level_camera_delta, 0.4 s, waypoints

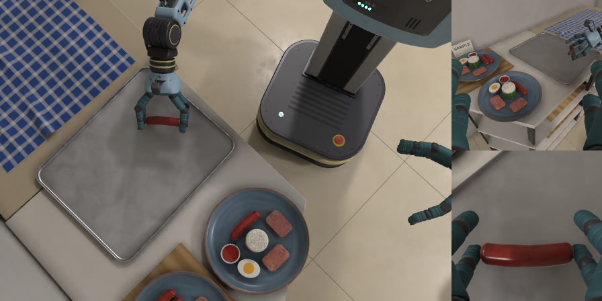R -153 1031 307, -5 61 -79, -100 0 7, 86, tips 19 -51 131, 19 51 131, -19 53 131, -19 -53 131. L 337 766 119, -97 25 -6, -4 5 100, 112, tips 19 66 131, 19 -66 131, -19 -66 131, -19 66 131. Base. Camera 1104, 0 97 22, 100 0 0

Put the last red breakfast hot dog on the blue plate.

R510489487500500500502t500500500i500501500m500496501r500503501 L500500500 B500500500
